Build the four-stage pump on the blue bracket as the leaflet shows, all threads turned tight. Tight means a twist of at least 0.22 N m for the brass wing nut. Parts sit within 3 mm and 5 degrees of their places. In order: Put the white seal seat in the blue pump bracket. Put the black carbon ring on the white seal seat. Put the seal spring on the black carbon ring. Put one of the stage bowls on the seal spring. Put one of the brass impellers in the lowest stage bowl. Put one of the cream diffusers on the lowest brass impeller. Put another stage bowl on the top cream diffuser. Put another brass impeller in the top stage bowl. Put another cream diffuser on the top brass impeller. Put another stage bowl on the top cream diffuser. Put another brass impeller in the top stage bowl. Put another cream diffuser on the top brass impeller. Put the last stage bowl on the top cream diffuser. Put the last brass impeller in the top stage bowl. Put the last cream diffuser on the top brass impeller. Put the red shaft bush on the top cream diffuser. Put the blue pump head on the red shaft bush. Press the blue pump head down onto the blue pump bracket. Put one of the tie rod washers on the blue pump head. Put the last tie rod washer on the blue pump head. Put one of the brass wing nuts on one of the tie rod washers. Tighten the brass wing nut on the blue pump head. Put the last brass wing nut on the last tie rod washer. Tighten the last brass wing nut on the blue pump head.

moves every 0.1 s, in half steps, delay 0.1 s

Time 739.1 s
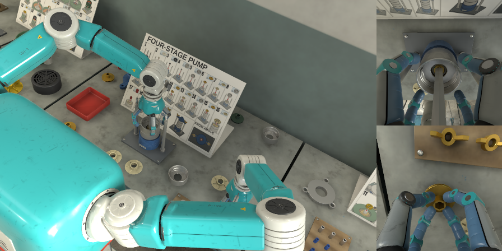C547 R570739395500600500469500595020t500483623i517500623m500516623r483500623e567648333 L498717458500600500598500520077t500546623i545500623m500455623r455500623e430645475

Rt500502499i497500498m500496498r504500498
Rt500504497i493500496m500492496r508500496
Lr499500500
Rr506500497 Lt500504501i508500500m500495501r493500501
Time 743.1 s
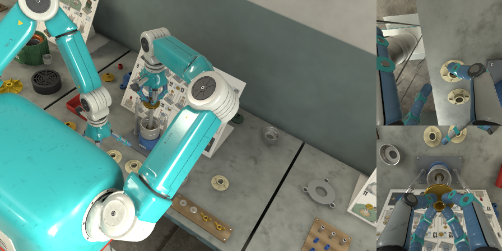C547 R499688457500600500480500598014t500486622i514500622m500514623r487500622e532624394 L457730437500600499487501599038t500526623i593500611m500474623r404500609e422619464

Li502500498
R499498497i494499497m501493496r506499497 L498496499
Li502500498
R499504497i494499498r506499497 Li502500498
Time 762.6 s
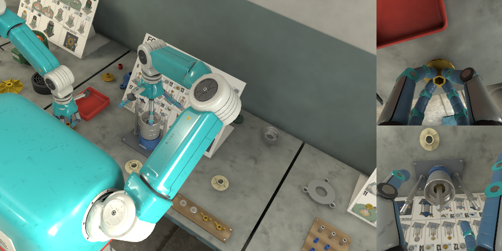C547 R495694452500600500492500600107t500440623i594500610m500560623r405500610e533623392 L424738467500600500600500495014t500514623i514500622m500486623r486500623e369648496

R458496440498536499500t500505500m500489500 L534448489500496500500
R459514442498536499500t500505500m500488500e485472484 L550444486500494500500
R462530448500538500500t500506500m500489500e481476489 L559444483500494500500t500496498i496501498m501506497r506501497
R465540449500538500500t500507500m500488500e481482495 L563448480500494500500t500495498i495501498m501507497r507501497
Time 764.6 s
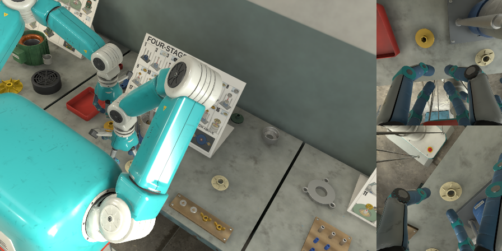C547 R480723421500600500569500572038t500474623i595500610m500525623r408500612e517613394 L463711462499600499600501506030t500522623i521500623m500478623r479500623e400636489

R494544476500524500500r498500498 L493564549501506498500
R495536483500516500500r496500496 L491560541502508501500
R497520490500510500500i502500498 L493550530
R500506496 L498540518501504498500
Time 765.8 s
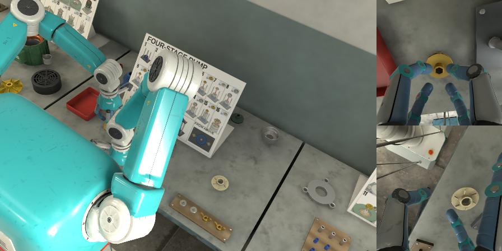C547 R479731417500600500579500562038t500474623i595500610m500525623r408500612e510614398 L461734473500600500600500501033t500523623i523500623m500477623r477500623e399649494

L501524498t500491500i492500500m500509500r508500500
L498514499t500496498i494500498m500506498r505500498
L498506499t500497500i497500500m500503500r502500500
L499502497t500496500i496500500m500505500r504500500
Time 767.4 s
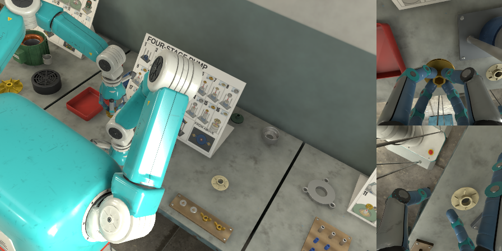C547 R479731417500600500579500562038t500474623i595500610m500525623r408500612e510614398 L466712470500600500600500506013t500513623i514500623m500486623r486500622e400638490

L527396478500492500500t500495498
L532400478500492500500
L542406477500492500500
L563430472500492500500
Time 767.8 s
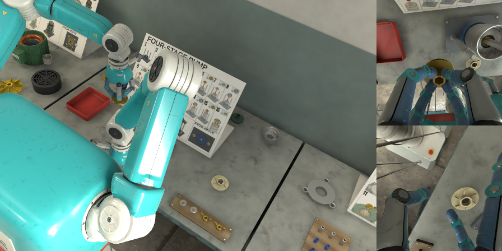C547 R479731417500600500579500562038t500474623i595500610m500525623r408500612e510614398 L472693466500600500599500512013t500513623i514500623m500487623r486500622e402631486

L582460468500492500500
L588486470500492500500
L582502475500492500500
L565510479
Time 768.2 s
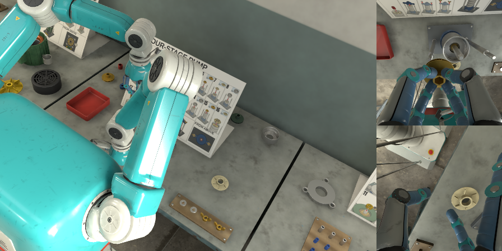C547 R479731417500600500579500562038t500474623i595500610m500525623r408500612e510614398 L489686460500600500598500518013t500513623i514500623m500487623r486500622e417629477

L546512485500496500500
L524508492
hold
hold
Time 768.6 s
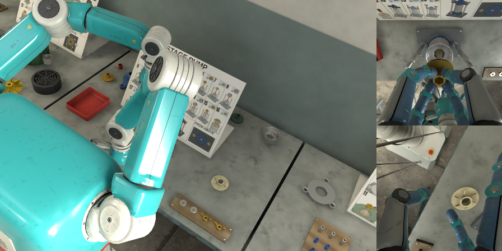C547 R479731417500600500579500562038t500474623i595500610m500525623r408500612e510614398 L498688457499600499598501520013t500513623i514500623m500487623r486500622e427633471

hold
L498504499501498498500
L498512499499496497500
L498514499
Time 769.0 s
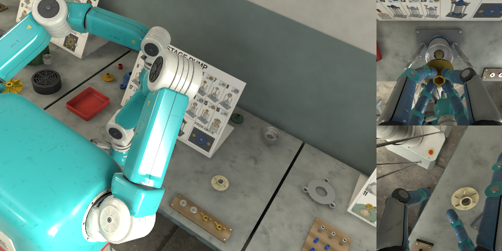C547 R479731417500600500579500562038t500474623i595500610m500525623r408500612e510614398 L498690458501600499598499521013t500513623i514500623m500487623r486500622e426633472

L498512499
L499510497
L499514497
L499532497
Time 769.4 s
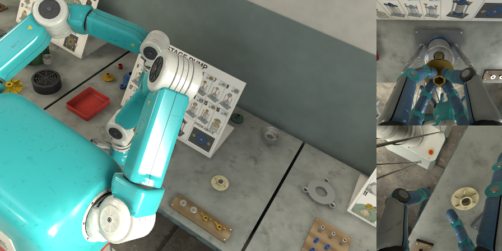C547 R479731417500600500579500562038t500474623i595500610m500525623r408500612e510614398 L498693458501600499598499522013t500513623i514500623m500487623r486500622e427634473

L499550497
L498560499e506520507
L498558499
L499546497
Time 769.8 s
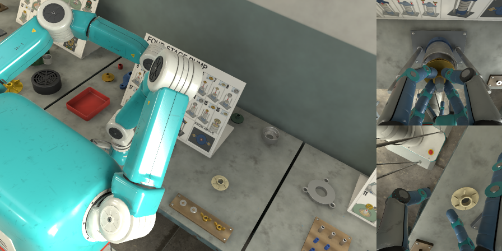C547 R479731417500600500579500562038t500474623i595500610m500525623r408500612e510614398 L498704458501600499598499522013t500513623i514500623m500487623r486500622e428638474

L499532497
L498514499
hold
hold
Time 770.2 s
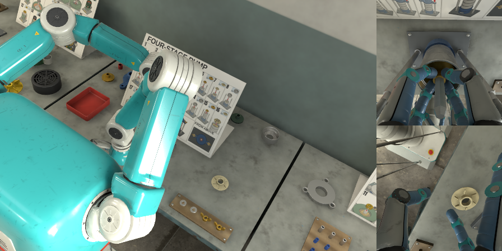C547 R479731417500600500579500562038t500474623i595500610m500525623r408500612e510614398 L498710458501600499598500522013t500513623i514500623m500487623r486500622e429641475

L499498497t500496498i495501498m500506498r504501498
Lt500499499i498500499m500502499r501500499
Lt500501500i501500500m500499500r499500500
Lt500502500i502500500m500498500r498500500
Lt500503500i503500500m500497500r497500500
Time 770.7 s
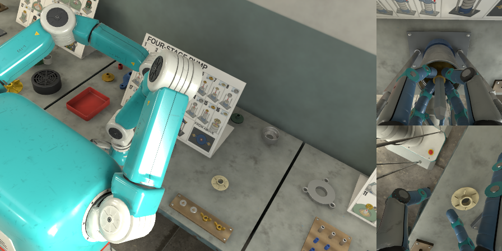C547 R479731417500600500579500562038t500474623i595500610m500525623r408500612e510614398 L498710458501600499598499522015t500514623i514500623m500486623r485500622e429641475

Lt500503500i503500500m500497500r497500500
Lt500503500m500497500r498500500
R505494508 L498480499i502500500
R516490527 L498450499m500498500
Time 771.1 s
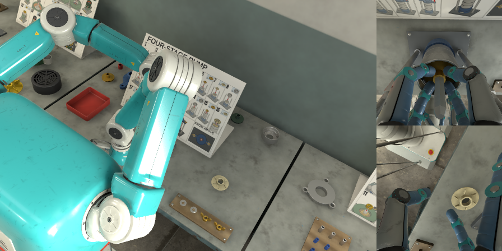C547 R479731417500600500579500562038t500474623i595500610m500525623r408500612e510614398 L497710458501600499598500522022t500518623i517500623m500483623r482500622e429641475

R525488541 L495422502t500505500i505500500m500495500r495500501
R530490545 L486404510500504500500m500495500
R529498543e526518503 L465412526500506500500
R522506534e512516509 L439436544502508501500
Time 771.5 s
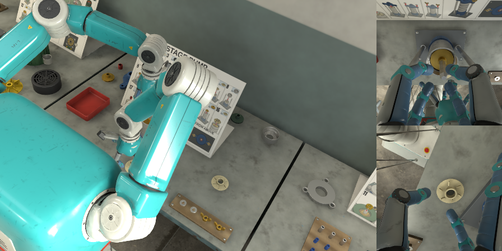C547 R485729426500600500579501562038t500474623i595500610m500525623r408500612e518618398 L495694459501600499598499520031t500523623i522500623m500478623r479500623e425635474

R511508521e505514508 L421468558502508501500i501500500
R504504508e502508505 L416492565500510500500r499500500
Re499502502 L419518568500510500500
L426536569500508500500
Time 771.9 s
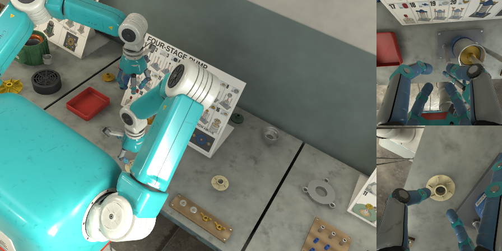C547 R487731430500600500579500562038t500474623i595500610m500525623r408500612e520620399 L479689472501600499599499513033t500523623i523500623m500477623r477500623e410631482

L430548568499508502500
L432552569502510501500
L433552567502510501500
L431552566500510500500e437526521
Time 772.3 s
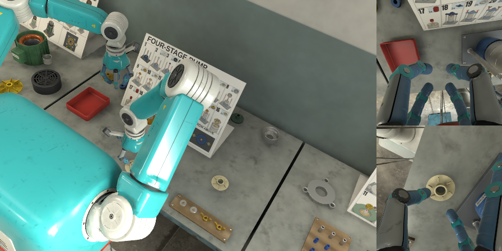C547 R487731430500600500579500562038t500474623i595500610m500525623r408500612e520620399 L464700487501600500600499507033t500523623i523500623m500477623r477500623e394636491

L431552566500508500500
L431552566502508501500
L431552566502510501500
L433552567500510500500
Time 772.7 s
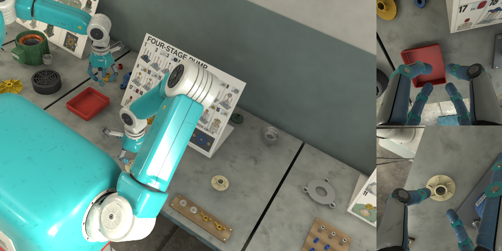C547 R487731430500600500579500562038t500474623i595500610m500525623r408500612e520620399 L449711501501600500600499500033t500523623i523500623m500477623r477500623e380642495

L436550564500508500500
L440548559500508500500
L451546546502506501500
L465540532502504501500
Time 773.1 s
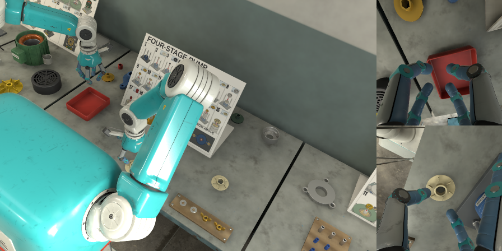C547 R487731430500600500579500562038t500474623i595500610m500525623r408500612e520620399 L435724516500600500600500493033t500523623i523500623m500477623r477500623e368651497

L479528518
L491510507500502500500
hold
hold
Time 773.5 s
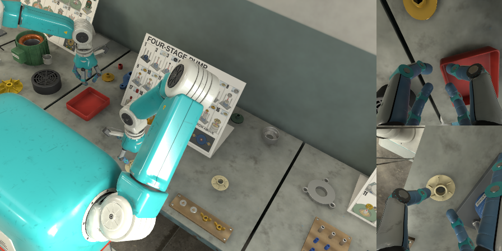C547 R487731430500600500579500562038t500474623i595500610m500525623r408500612e520620399 L432728518500600500600500492033t500523623i523500623m500477623r477500623e367653497

hold
hold
R500520500 L499498497
R499540502
R499544502
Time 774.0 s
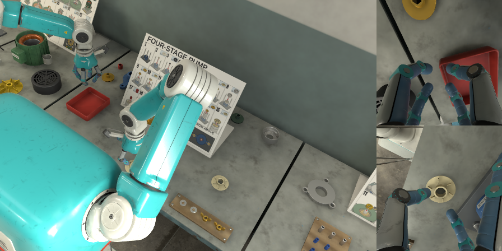C547 R487734430500600500579500562038t500474623i595500610m500525623r408500612e519621400 L432728518500600500600500492033t500523623i523500623m500477623r477500623e367653497

R500536500t500504500i501500499m500495500
R501526498t500510500
R501516498t500505500m500494500
R498508499t500505500i502500498m500494500
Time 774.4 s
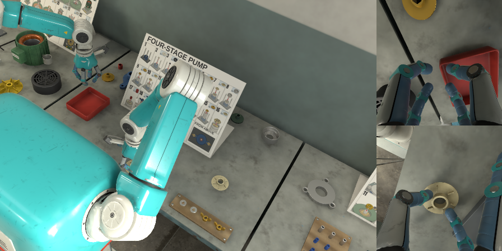C547 R488742430500600500579500562027t500481623i594500610m500521623r408500612e517627405 L432728518500600500600500492033t500523623i523500623m500477623r477500623e367653497

R498502499t500501499m500498499
Rt500505498i501500499m500494498r497500497
Rt500505498i498500501m500494497r499500500
Ri497500502r501500501
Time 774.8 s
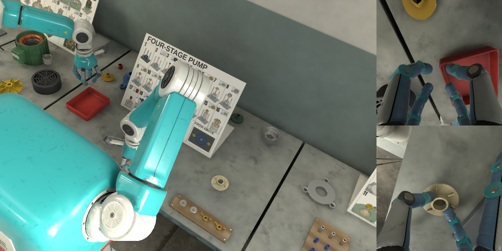C547 R488742430500600500579500562023t500482623i594500611m500518623r408500612e516627405 L432728518500600500600500492033t500523623i523500623m500477623r477500623e367653497

R499500497i497500502r502500501
R501496498500498500500r502500502
R501472498500494500500i501500499r503500502
R500444500500486500500r504500503
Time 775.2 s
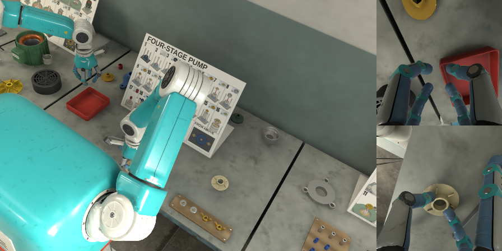C547 R488742430500600500578500562022t500483623i586500616m500518622r410500614e517627405 L432728518500600500600500492033t500523623i523500623m500477623r477500623e367653497

R501428503500476500500
R502426505500468500500
R507428511500464500500e531476462
R512428515500462500500
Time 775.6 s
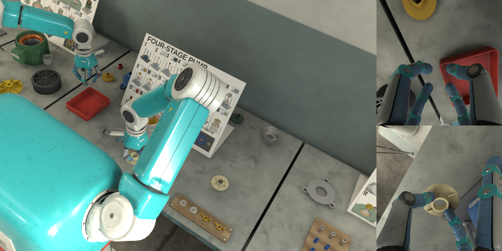C547 R489726431500600500562500578022t500483623i586500617m500518622r414500616e525621396 L432728518500600500600500492033t500523623i523500623m500477623r477500623e367653497

R513428517500462500500
R515432518500462500500
R516432521500462500500
R516432521500464500500
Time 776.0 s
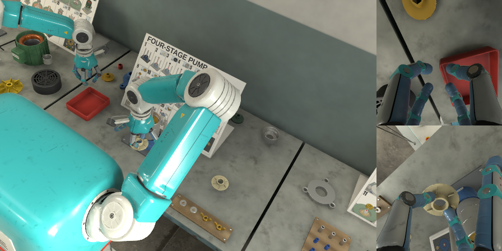C547 R492711436500600500538500593022t500483623i586500617m500518622r414500617e532619389 L432728518500600500600500492033t500523623i523500623m500477623r477500623e367653497

R515432523501464498500e513492481
R516432527501462498500e507494486
R514436533500462500500e507500494
R515444540500462500500e503506503
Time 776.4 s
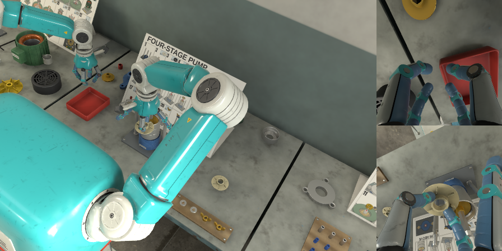C547 R495699441500600500515500599022t500483623i586500617m500518622r414500617e534618386 L432728518500600500600500492033t500523623i523500623m500477623r477500623e367653497

R514456550500462500500
R511470557500464500500
R507488556500470500500
R506498547502478501500
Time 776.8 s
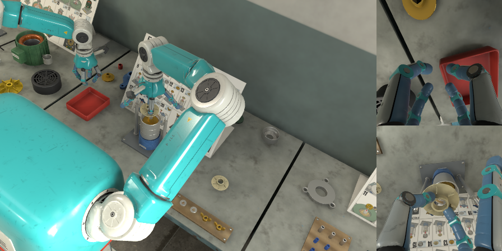C547 R498691452500600500488500599022t500483623i586500617m500518622r414500617e534621390 L432728518500600500600500492033t500523623i523500623m500477623r477500623e367653497

R503500527503488499500
hold
hold
R499498497500500500500
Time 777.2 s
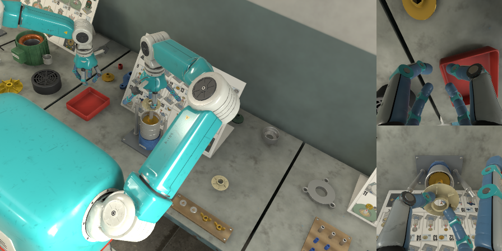C547 R499691457500600500480500598022t500483623i586500617m500518622r414500617e532624394 L432728518500600500600500492033t500523623i523500623m500477623r477500623e367653497

hold
hold
R500504500
R500516500
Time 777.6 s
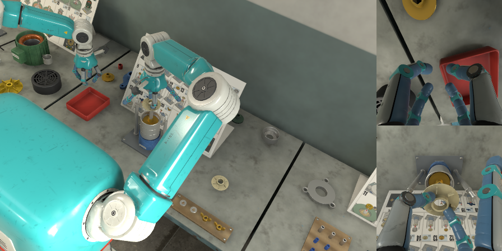C547 R499691457500600500480500598022t500483623i586500617m500518622r414500617e532624394 L432728518500600500600500492033t500523623i523500623m500477623r477500623e367653497

R500534500e502510507
R499550497e502516511
R499558497e503522514
R499558497e505524515
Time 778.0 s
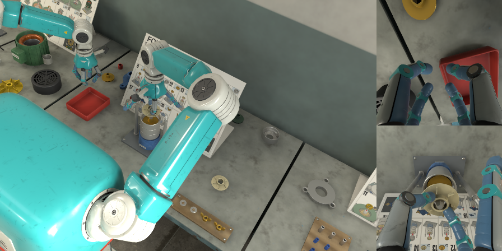C547 R499700457500600500480500598022t500483623i586500617m500518622r414500617e533627396 L432728518500600500600500492033t500523623i523500623m500477623r477500623e367653497

R501546498e504520512
R499532497
R498514499
hold
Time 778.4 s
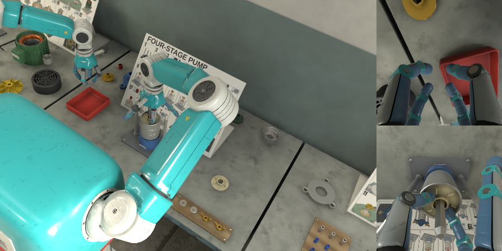C547 R499710457500600500480500598022t500483623i586500617m500518622r414500617e534631398 L432728518500600500600500492033t500523623i523500623m500477623r477500623e367652497

hold
R499496497
Rt500503499i503500498m500496499
R500498500t500501500i501500499m500499500
R500500500t500499500i501500500m500501500
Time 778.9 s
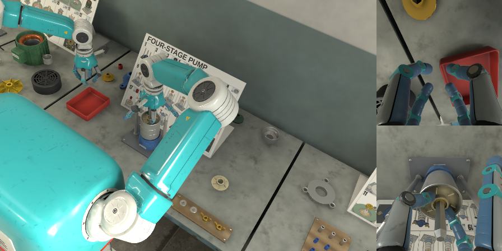C547 R499710457500600500480500598023t500482623i586500617m500519623r414500617e534631399 L432728518500600500600500492033t500523623i523500623m500477623r477500623e367652497

Rt500498500m500502500
R499496497t500497500i499500501m500503500
R499490497t500497500m500503500
R498486499m500503500
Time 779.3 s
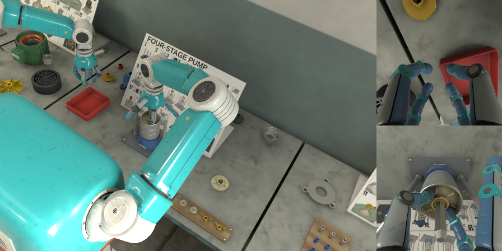C547 R499710457500600500480500598028t500480623i585500617m500521623r414500617e534632399 L432728518500600500600500492033t500523623i523500623m500477623r477500623e367652497

R498480499t500498500i505500496r496500497
R499476497t500498500r493500495
R499482497i504500497r492500494
Ri509500493m500501501r494500495
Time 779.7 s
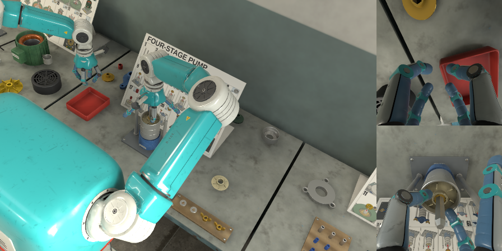C547 R499706457500600500480500598033t500477623i587500616m500523623r408500612e534630398 L432728518500600500600500492033t500523623i523500623m500477623r477500623e367652497

hold
Ri506500495r498500498
Rt500499500i502500499
Rt500493502i497500502m500507502r501500500
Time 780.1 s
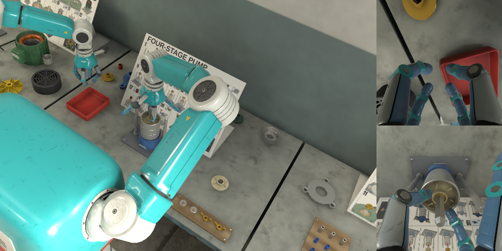C547 R499706457500600500480500598034t500477623i594500611m500524623r406500611e534630398 L432728518500600500600500492033t500523623i523500623m500477623r477500623e367652497

Rt500478504i490500507m500523504r508500505
Rt500463503i484500510m500539502r515500510
Rt500463499i484500509m500541498r517500509
Rt500471495i490500504m500529495r511500505
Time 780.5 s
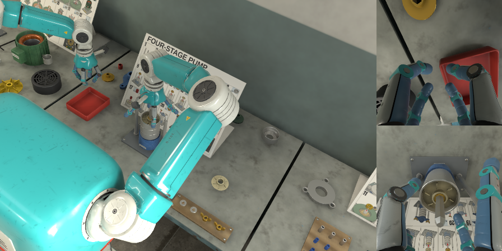C547 R499706457500600500480500598090t500448628i579500621m500551628r420500620e534630398 L432728518500600500600500492033t500523623i523500623m500477623r477500623e367652497

Ri496500501r504500501
Ri501500499r499500499
Ri503500497
R501492498t500501500i504500497m500501500r497500497
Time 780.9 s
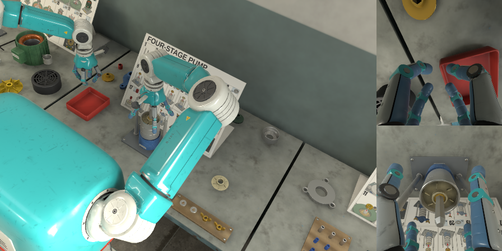C547 R499706457500600500480500598126t500427623i569500626m500572623r431500626e534630398 L432728518500600500600500492033t500523623i523500623m500477623r477500623e367652497

R501464496t500501500
R510438491t500505500i498500498m500495500r501500497
R539446474501500498500t500513500i489500499m500488500r509500498e522472457
R572470454501500498500t500512500m500488500r510500499e544478439
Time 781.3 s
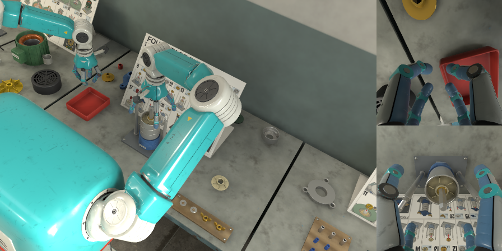C547 R501698456500600500480500598126t500430623i569500624m500570624r431500624e534628395 L432728518500600500600500492033t500523623i523500623m500477623r477500623e367652497

R591496444503500499500t500510500i489500500m500489500r511500500e558492430
R595512443503500497500t500506500i489500500m500489500r511500500e560504430
R598520453t500505500i488500500m500489500r512500500e555514437
R602520465501500496500t500505500i491500500m500491500e547520447
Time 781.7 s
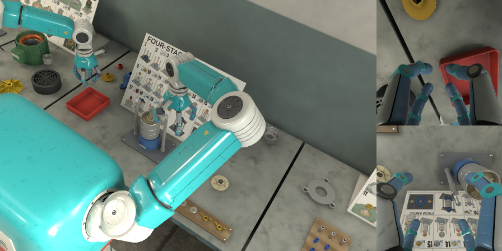C547 R520698445502600502480498598098t500443623i555500623m500555623r445500623e545625381 L432728518500600500600500492033t500523623i523500623m500477623r477500623e367653497

R606524477t500506500i496500500m500496500r504500500e541526458
R609526489501500496500t500507500i498500500m500497500r502500500e533528467
R609526493t500499500i494500500m500495500r506500500e529530474
R609526493501500496500t500499500i499500500m500498500r501500500e527532480
